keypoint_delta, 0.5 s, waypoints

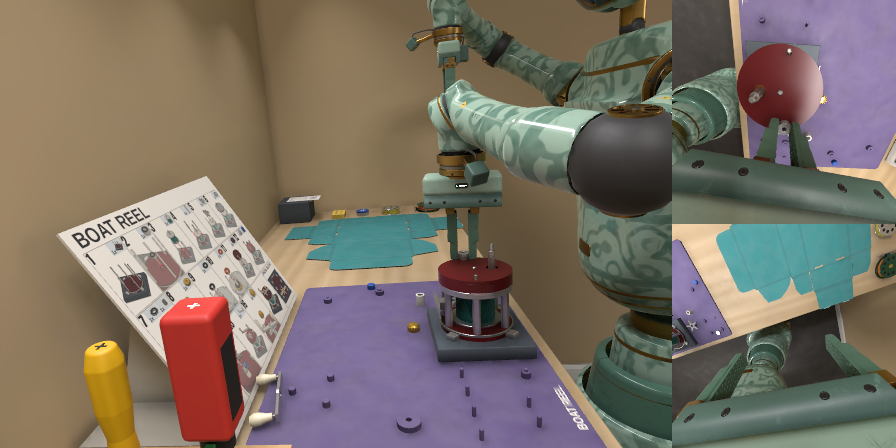R 276 -12 1112, 0 100 0, 19 0 98, 110. L 177 225 661, 0 100 0, -97 0 26, 16. Base. Camera 358, -2 24 97, 100 10 0

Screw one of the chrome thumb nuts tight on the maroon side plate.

R500500500 L500499500487500504512501497 B500500500
